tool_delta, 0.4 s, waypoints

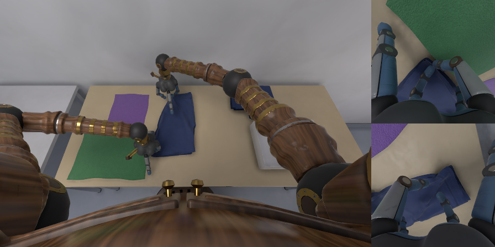R -115 826 646, 0 100 -1, 98 0 20, 35, tips 0 -28 179, 146 0 157, 0 27 179, -146 0 157. L -206 876 271, 0 100 0, -100 0 -3, 0, tips 0 12 175, 126 0 173, 0 -7 172, -124 0 173. Base. Camera 1705, 0 89 47, 100 0 0

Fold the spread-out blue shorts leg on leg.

R500500500500500500499t500501500i500500500m500500500r501500500 L500501501500500500527t500512505i520500484m500484508r479500485 B500500500
